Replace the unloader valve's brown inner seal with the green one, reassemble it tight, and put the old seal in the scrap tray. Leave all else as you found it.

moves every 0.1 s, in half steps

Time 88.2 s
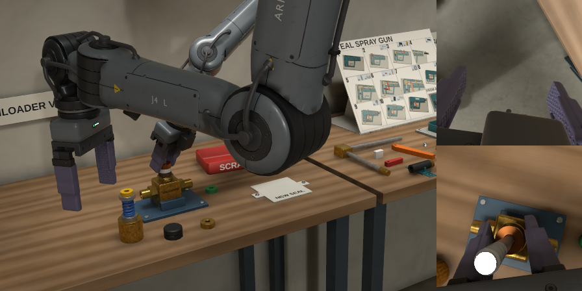C519 R461613558462587532564500576030e543506567 L444586457500600500535500594094e512541398

R500500500500500500464
hold
hold
hold
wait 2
R501486502
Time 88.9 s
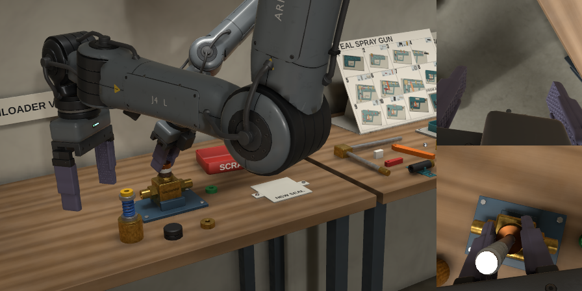C519 R461613558462587532564500577028e543506567 L444586457500600500535500594094e512541398

R501470502
R501448502
R501430502
R501422502
R501424502
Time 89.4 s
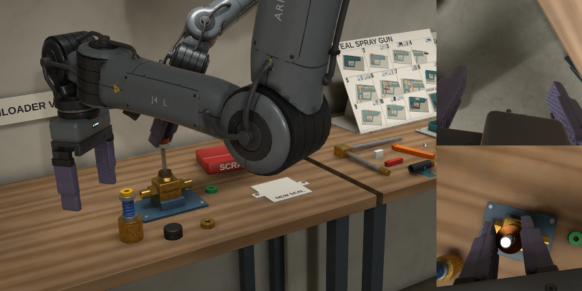C519 R461596558462587532564500576028e547501572 L444585457500600500535500594094e512541398

R501424502
R503428500
R511444498
R529464496500502500500
R556482489500504500500
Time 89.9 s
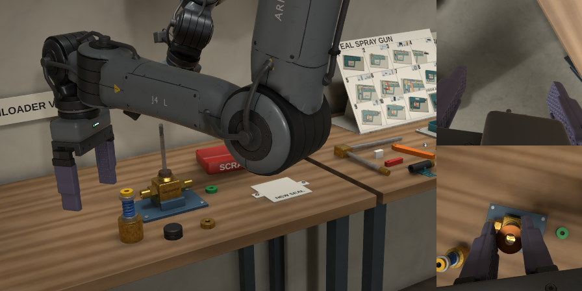C519 R465581557462586533565500576028e551495576 L444586457500600500535500594094e512541398

R581498480500504500500
R595514479500506500500
R596528480500508500500
R583554483500508500500
R565580486500506500500
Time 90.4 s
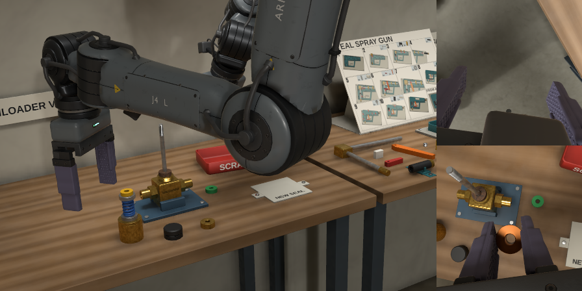C519 R489590552464587535570500571028e565492579 L444586457500600500535500594094e512541398

R547596491500506500500e501522489
R539602493500506500500
R533602492498506501500
R533602492498506501500
R527598495500504500500
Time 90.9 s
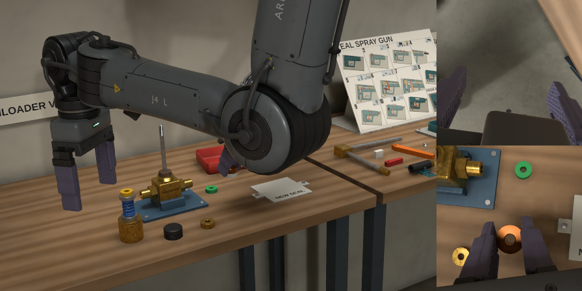C519 R500618550466587537574500567028e563502573 L444586457500600500535500594094e512541398

R522590494500504500500
R512576495
R506562498
R501542502500502500500
R501524502500502500518
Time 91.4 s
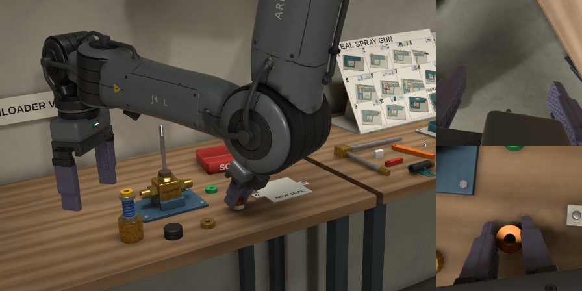C519 R502635550467587538575500566028e559513565 L444586457500600500535500594094e512541398

R500510500
R500504500500498500500
hold
hold
hold
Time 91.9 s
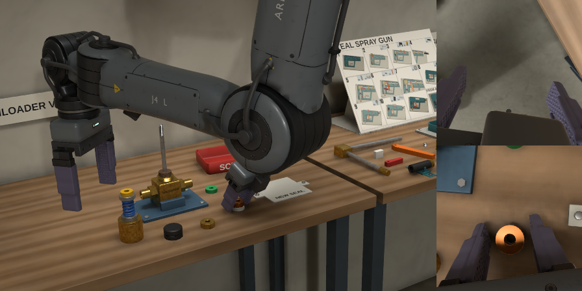C519 R502636550467587537575500566046e558514564 L444586457500600500535500594094e512541398

hold
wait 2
R500486500
R497470500500500500497
R483452499500498500500
R465442496500494500500
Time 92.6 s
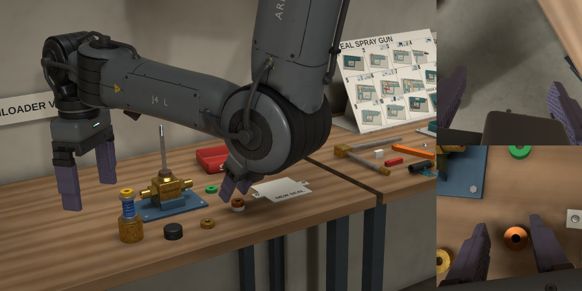C519 R499628549466587537574500567046e560511567 L444586457500600500535500594094e512541398

R440442491500490500500
R419450488500488500500
R406454489500486500500
R405458495500486500500
R414472514500490500500
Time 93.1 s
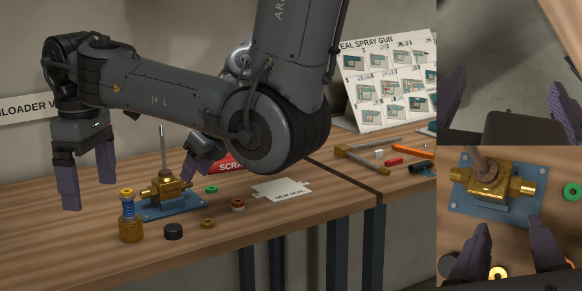C519 R477615547462586533565500576043e553507569 L444586457500600500535500594094e512541398

R421488531e457498493
R432500540500498500500
R445506540
R465506533500502500500
R477504520500502500460
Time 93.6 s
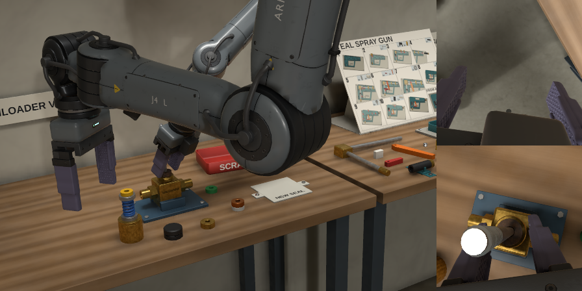C519 R462615557462587533565500576043e544508566 L444585457500600500535500594094e512541398

R489502509500500500460
R497502503500498500460
hold
R500500500
R501500502500500500471
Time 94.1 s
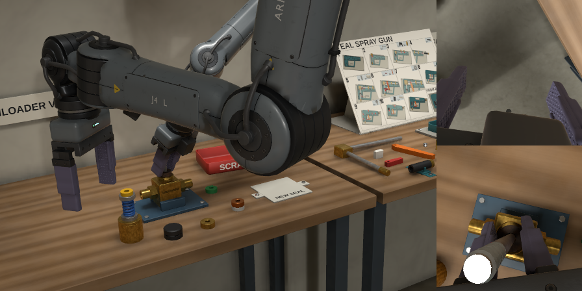C519 R461616558462587532564500577028e543508566 L444586457500600500535500594094e512541398

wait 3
R498494501
R495490504
R494480505
R494470505
R491458505
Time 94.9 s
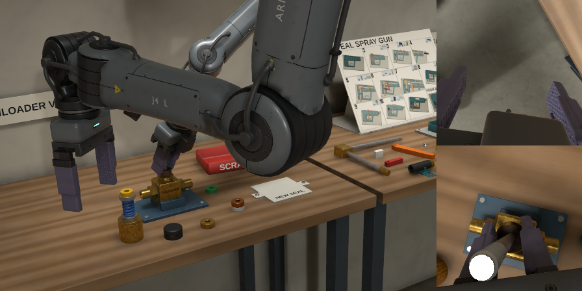C519 R461614558462587531564500577028e543507566 L444586457500600500535500594094e512541398

R491450505
R493450504
R493450504
R496438501
R497438503
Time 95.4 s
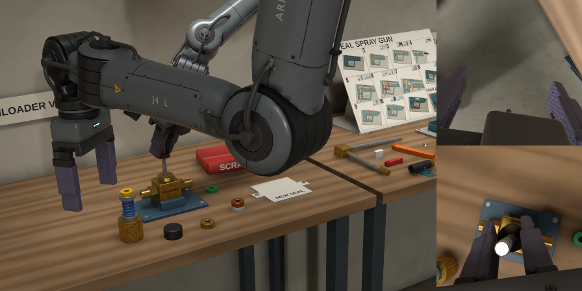C519 R461603558462587532564500577028e546503570 L444586457500600500535500594094e512541398

R497446503
R496450501
R496452501
R497454503
R497454503
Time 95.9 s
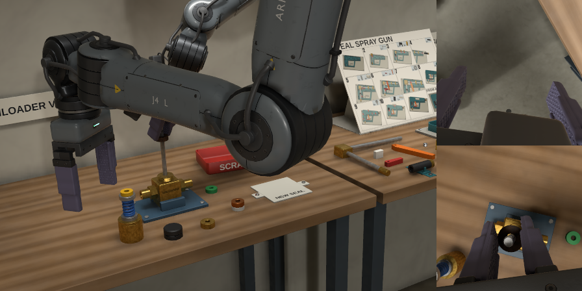C519 R461593558462587532564500577028e548499573 L444586457500600500535500594094e512541398

R497454503
R497454503
R497452503
R497452503
R497454503
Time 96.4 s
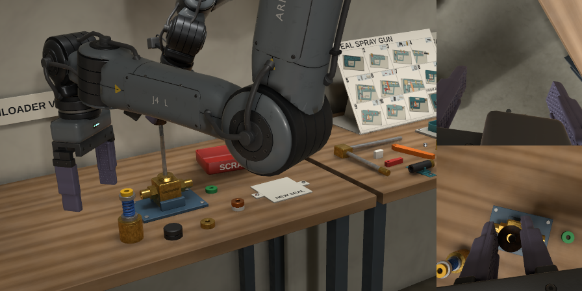C519 R459582558461586532564501576028e549496575 L444586457500600500535500594094e512541398

R500458503
R508488506500502497500
R517496522500506497500
R528494545500510500500
R545494570500516500500
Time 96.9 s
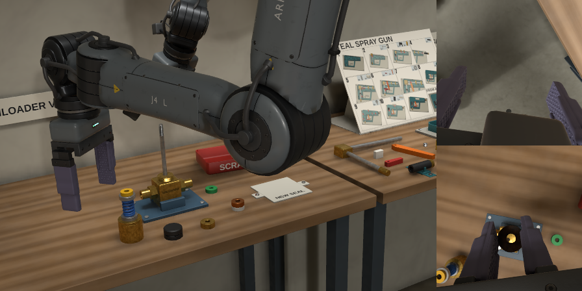C519 R464577565463586535569500573028e552493577 L444586457500600500535500594094e512541398

R553500589499522498500
R557502599500526500500
R559504602500526500500
R561516601500524500500
R558530598500524500500
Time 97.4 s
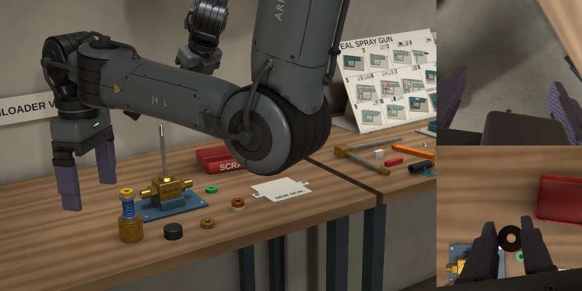C519 R479580593473587542584500555028e565486581 L444586457500600500535500594094e512541398

R553552586502522499500
R545570577500520500500e502510496
R539586567500516500500
R537592561501514502500
R534598555500514500500
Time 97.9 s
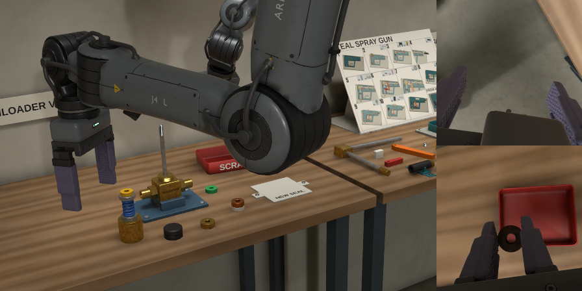C519 R491602613480587546592500539028e565491580 L444586457500600500535500594094e512541398

R533596553500514500500
R529588549500512500500
R525578542501510502500
R519556528502508499500
R512534516500506500500
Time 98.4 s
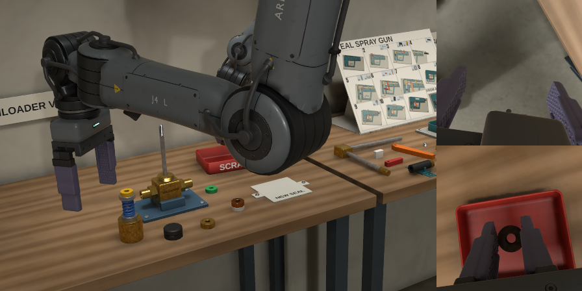C519 R498621624485587548595500530028e557504572 L444586457500600500535500594094e512541398

R504516507500502500500
hold
hold
hold
R500514500
